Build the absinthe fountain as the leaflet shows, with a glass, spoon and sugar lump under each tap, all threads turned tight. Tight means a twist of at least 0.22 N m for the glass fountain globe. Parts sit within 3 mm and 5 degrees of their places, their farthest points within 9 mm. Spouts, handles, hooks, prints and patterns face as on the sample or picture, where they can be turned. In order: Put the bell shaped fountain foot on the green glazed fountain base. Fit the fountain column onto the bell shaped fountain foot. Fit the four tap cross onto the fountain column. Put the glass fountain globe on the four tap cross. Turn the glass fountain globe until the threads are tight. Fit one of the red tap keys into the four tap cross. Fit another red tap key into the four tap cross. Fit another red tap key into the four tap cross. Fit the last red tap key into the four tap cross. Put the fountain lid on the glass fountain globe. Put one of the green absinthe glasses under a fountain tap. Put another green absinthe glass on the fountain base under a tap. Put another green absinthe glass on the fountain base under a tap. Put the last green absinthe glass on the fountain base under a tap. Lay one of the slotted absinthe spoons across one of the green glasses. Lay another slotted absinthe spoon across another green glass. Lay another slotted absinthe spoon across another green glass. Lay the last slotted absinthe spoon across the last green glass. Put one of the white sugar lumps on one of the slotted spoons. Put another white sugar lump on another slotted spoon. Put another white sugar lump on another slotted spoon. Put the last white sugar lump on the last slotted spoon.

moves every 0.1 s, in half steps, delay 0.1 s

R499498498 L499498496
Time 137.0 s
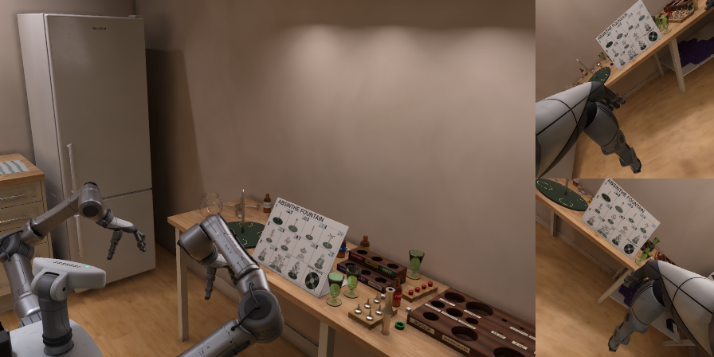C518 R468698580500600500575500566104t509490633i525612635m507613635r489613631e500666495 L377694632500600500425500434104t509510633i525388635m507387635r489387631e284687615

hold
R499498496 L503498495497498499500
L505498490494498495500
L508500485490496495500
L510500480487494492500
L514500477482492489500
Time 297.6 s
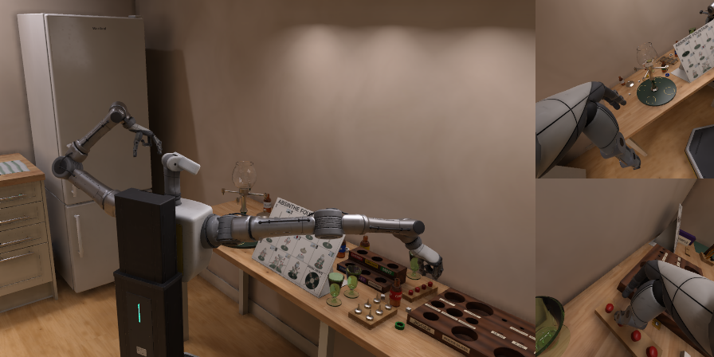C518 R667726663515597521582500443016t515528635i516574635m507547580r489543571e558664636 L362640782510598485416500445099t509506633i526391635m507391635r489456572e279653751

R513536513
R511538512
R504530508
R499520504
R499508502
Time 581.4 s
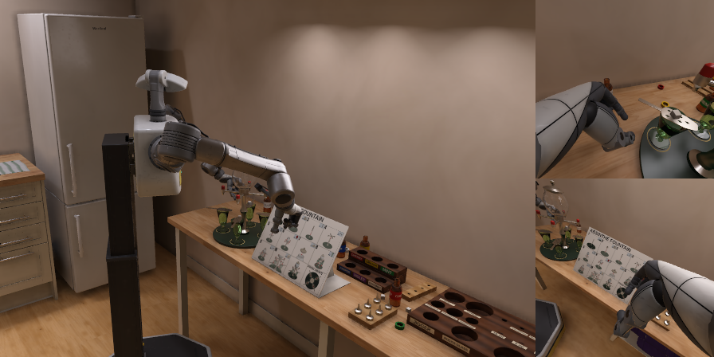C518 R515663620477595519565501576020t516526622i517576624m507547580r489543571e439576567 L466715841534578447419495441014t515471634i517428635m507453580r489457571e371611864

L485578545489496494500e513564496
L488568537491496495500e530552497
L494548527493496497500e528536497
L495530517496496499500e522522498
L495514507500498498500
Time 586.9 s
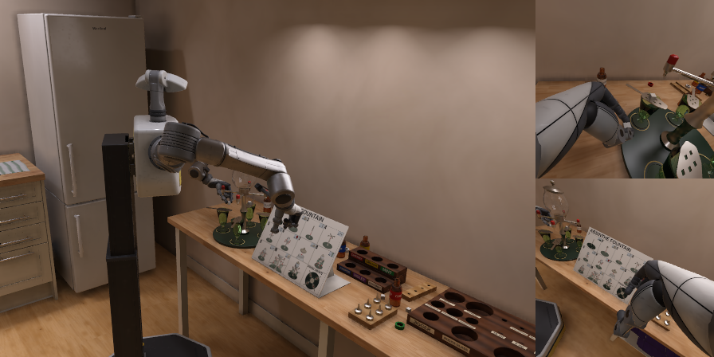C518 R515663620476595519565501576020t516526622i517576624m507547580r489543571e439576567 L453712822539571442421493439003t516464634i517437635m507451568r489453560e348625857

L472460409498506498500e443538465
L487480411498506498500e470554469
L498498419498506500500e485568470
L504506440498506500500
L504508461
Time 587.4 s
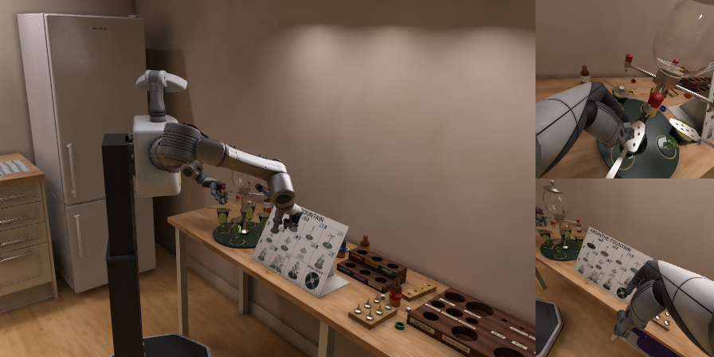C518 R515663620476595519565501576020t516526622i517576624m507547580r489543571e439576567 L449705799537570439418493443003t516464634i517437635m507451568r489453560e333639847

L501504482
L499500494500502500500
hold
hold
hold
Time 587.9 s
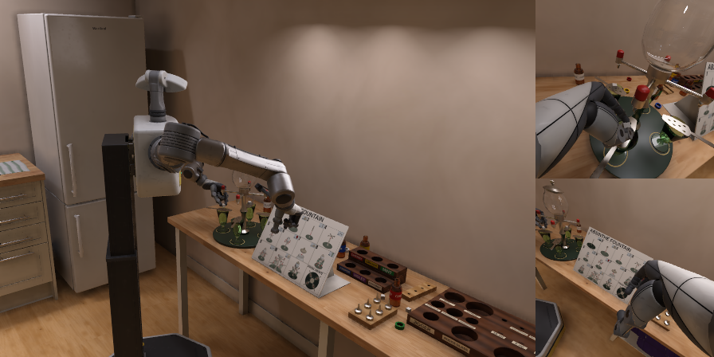C518 R515663620477595519565501576020t516526622i517576624m507547580r489543571e439576567 L449706796536570438418493444003t516464634i517437635m507451568r489453560e334644845

hold
L496500503
hold
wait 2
L498506498502500498500
L498514498501500496500
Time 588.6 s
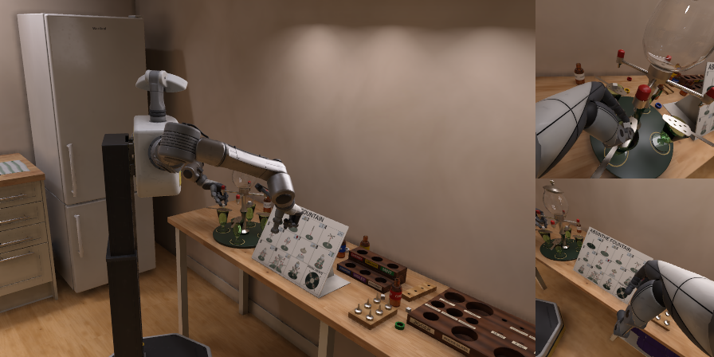C518 R515663620476595519565501576020t516526622i517576624m507547580r489543571e439576567 L449706796536570438418493444003t516464634i517437635m507451568r489453560e334644844

L496514501501498496500
L498510500
L498506500
hold
hold
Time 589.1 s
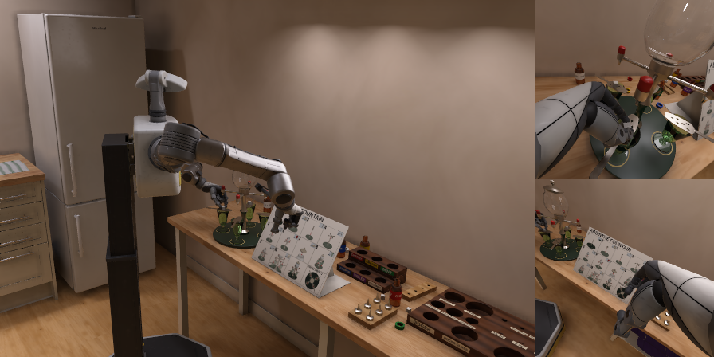C518 R515663620477595519565501576020t516526622i517576624m507547580r489543571e439576567 L449709796538570439418495443003t516464634i517437635m507451568r489453560e332647842

Lt501495499i501505499
Lt500499500i500501500
Lt500501500i500499500
hold
Lt500501500i500499500
Lt500501500i500499500
Lt499505500i499495500m500500501r500500501
Lt499505500i499493500m500499504r500502505
Li499495500m500502507r500501505
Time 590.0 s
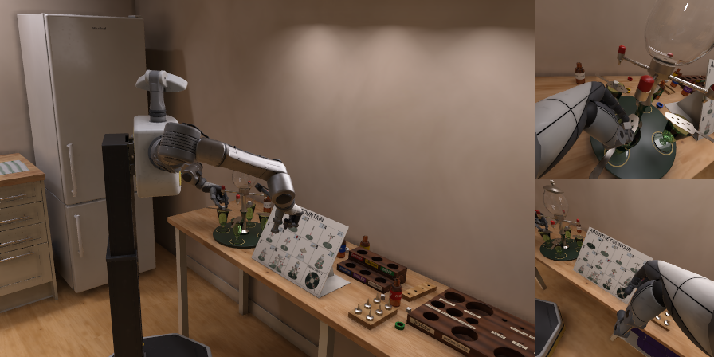C518 R515663620476595519565501576020t516526622i517576624m507547580r489543571e439576567 L449710796538570439418495443012t515470634i517431636m507451569r489454562e332647842

Lt500501500m500502508r500501506
Lt500499500m500501506r500501505
Lr500502505
Lm500500502
Lm499500502r500501502
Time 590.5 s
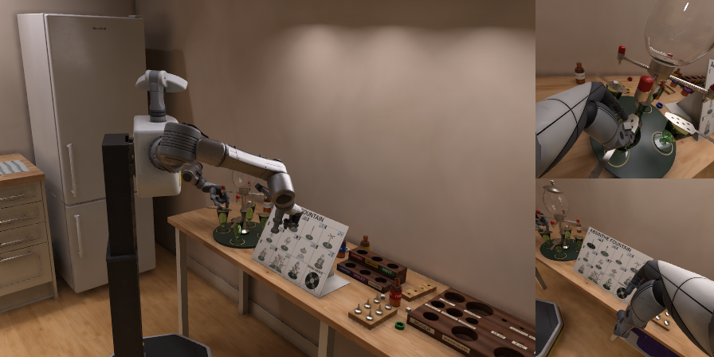C518 R515663620476595519565501576020t516526622i517576624m507547580r489543571e439576567 L449710796538570439418495443013t515470634i516429636m507453578r489456570e332647842

hold
Lm500500502
hold
Lm500500501e497506494
Le486522478
Le478538463
Le474546454
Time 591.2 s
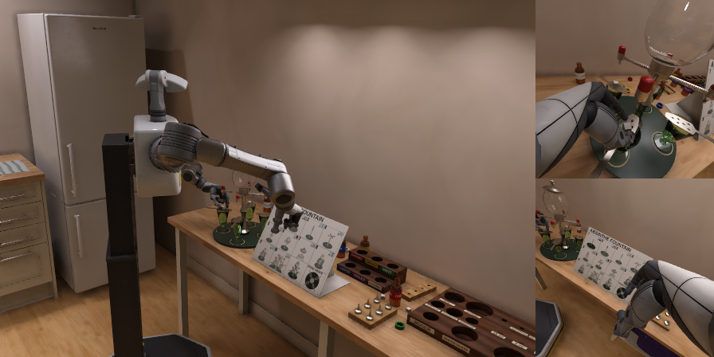C518 R515663620476595519565501576020t516526622i517576624m507547580r489543571e439576567 L449710796538570439418495443012t515470634i516429636m507453580r489457571e331649840

Le475550447
Le476554441
L496496503e478546445
L490484512e484510476
L486472525e486472511
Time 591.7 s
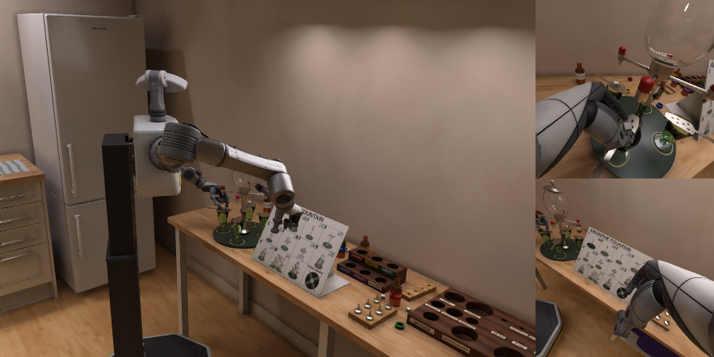C518 R515663620477595519565501576020t516526622i517576624m507547580r489543571e439576567 L448708797537570439418495443012t515470634i516429636m507453580r489457571e323661826

L484456537e487446531
L486442547e491432540
L499428553e502430546
L514416557e512434549
L520412559e518436546
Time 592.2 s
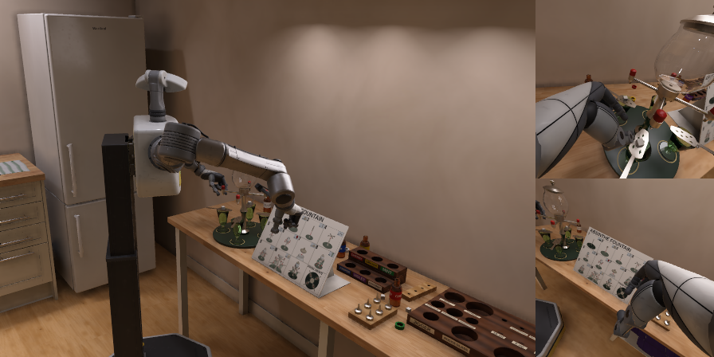C518 R515663620476595519565501576020t516526622i517576624m507547580r489543571e440576567 L447693808537570440418495443012t515470634i516429636m507453580r489457571e322648834

L526412558
L535410553
L545410541
L557412527
L569418511
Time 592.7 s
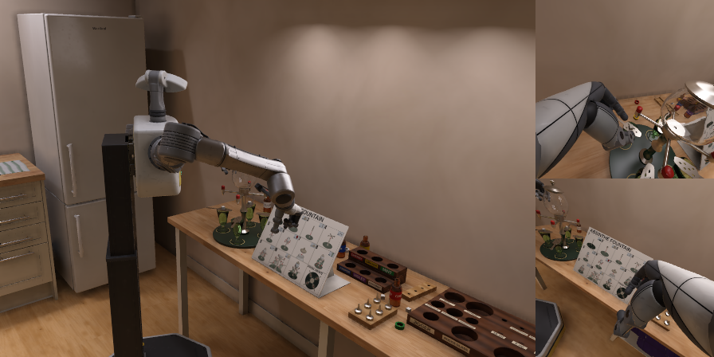C518 R515663621477595519565501576020t516526622i517576624m507547580r489543571e439576567 L459667822537570439418495443012t515470634i516429636m507453580r489457571e333630849

L579424497
L585430488
L585438477
L587440473
L586442471
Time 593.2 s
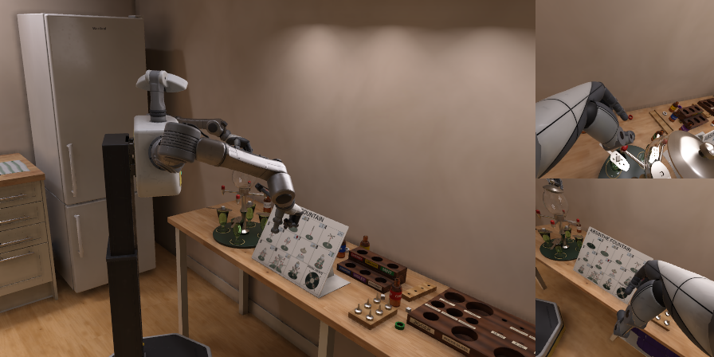C518 R515663621476595518564501576020t516526622i517576624m507547580r489543571e439576567 L480651819537570439418494443012t515470634i516429636m507453580r489457571e354619860

L586444469
L580448472
L569456474
L549468480
L529480489
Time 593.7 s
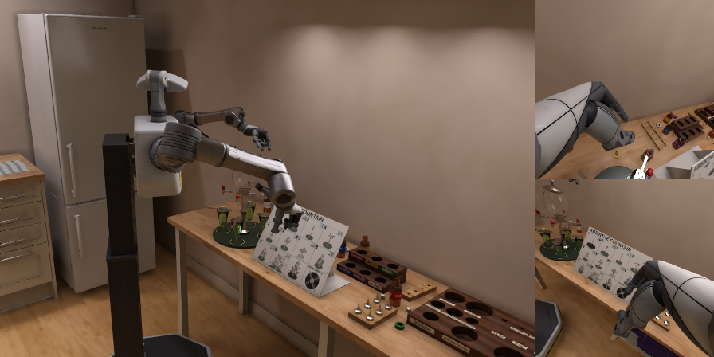C518 R515663621476595518564501576020t516526622i517576624m507547580r489543571e439576567 L502637812537570439418495443012t515470634i516429636m507453580r489457571e382618864

L509490494
hold
hold
hold
hold
hold
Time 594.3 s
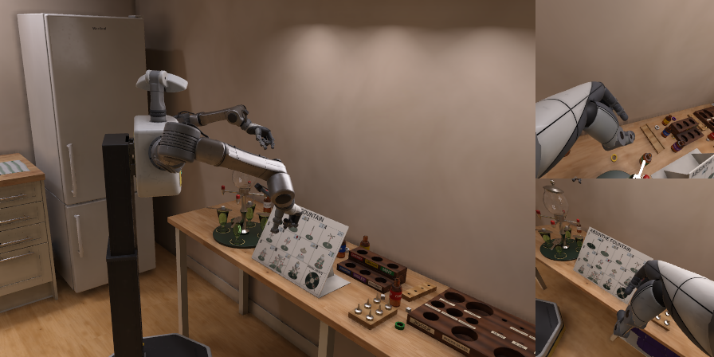C518 R515663620477595519565501576020t516526622i517576624m507547580r489543571e439576567 L504635811538570439418495443012t515470634i516429636m507453580r489457571e388620864

B501496501
B501491502
B502485503
B503479503
B504473504
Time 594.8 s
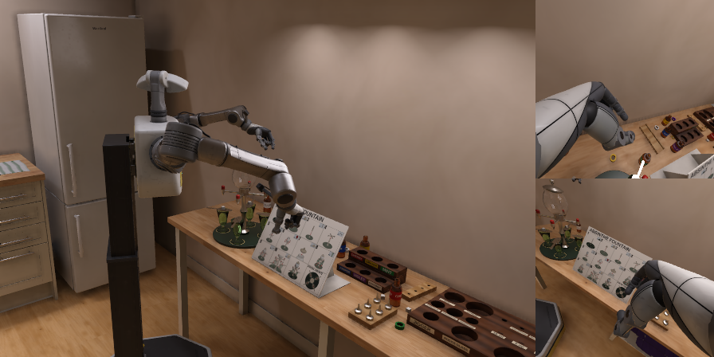C518 R517663619477595518564501577020t516526622i517576624m507547580r489543571e441576564 L505636810538570439418495443012t515470634i516429636m507453580r489457571e388620861

B505468505
B506463506
B507458506
B507453507
B508449508
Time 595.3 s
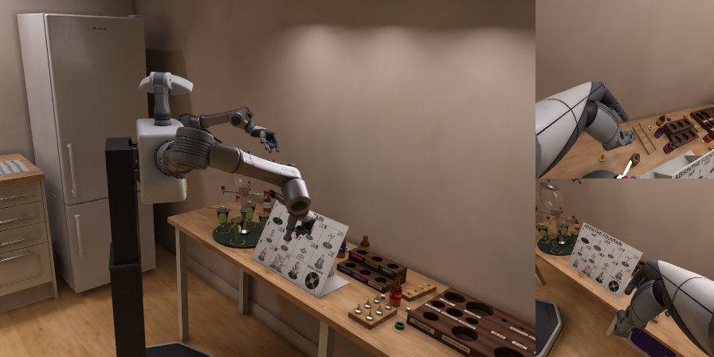C518 R526663604476595518563501578020t516526622i517576624m507547580r489543571e452576548 L511636795539570440419495441012t515470634i516429636m507453580r489457571e393620844

B508445509
B509441509
B510438509
B510436510
B510433511
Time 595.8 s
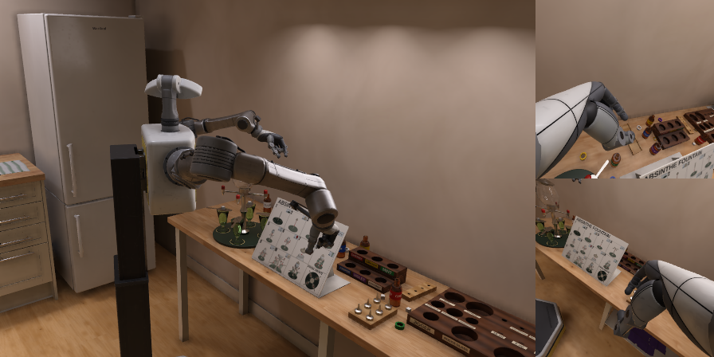C518 R544663578475595517560501580020t516526622i517576624m507547580r489543571e474576516 L522636767541570442421495438012t515470634i516429636m507453580r489457571e403620809

B511431511
B511430511
B511429511
B511428511
B512428511
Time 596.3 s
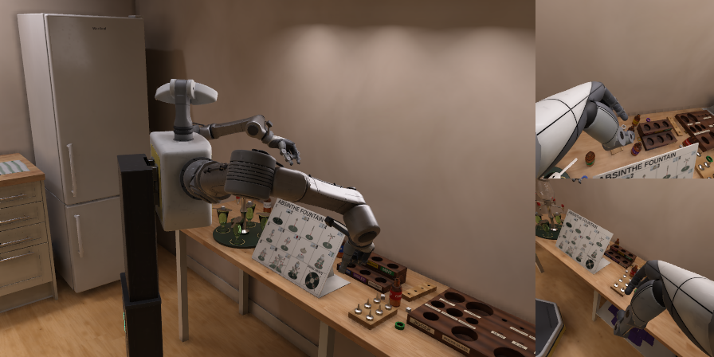C518 R566663549475595516556501583020t516526622i517576624m507547580r489543571e498576485 L536636738544570444424495435012t515470634i516429636m507453580r489457571e415620775

B512428511
B511430511
B510432511
B510433510
B510435510
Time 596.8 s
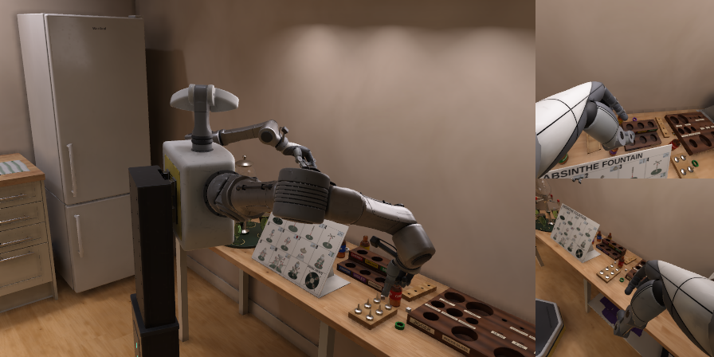C518 R587663524474595515553501585020t516526622i517576624m507547580r489543571e519576461 L549636712546570445427495432012t515470634i516429636m507453580r489457571e426620748

B510438510
B510442509
B509445508
B508449508
B507453507
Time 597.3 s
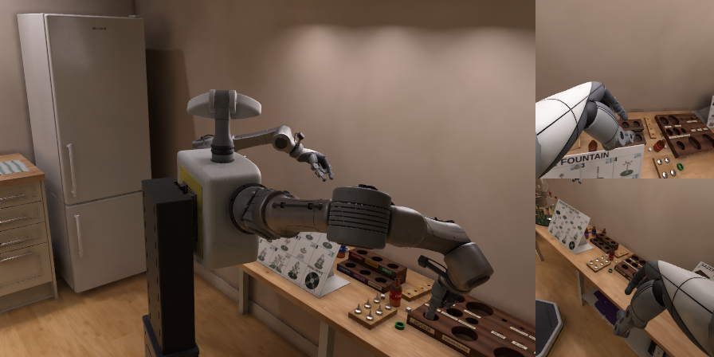C518 R607663501473595514550501587020t516526622i517576624m507547580r489543571e541576435 L563636687548570447429495430012t515470634i516429636m507453580r489457571e439620719

L494498502 B506458506
B506463506
B505468505
B504473504
B503479503
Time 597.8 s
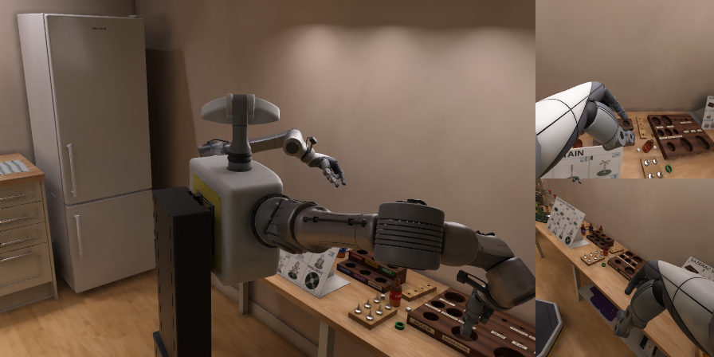C518 R621663486473595514548501588020t516526622i517576624m507547580r489543571e557576419 L573635671549570448431495428012t515470634i516429636m507453580r489457571e447620700

B502485503
B501491502
hold
hold
hold
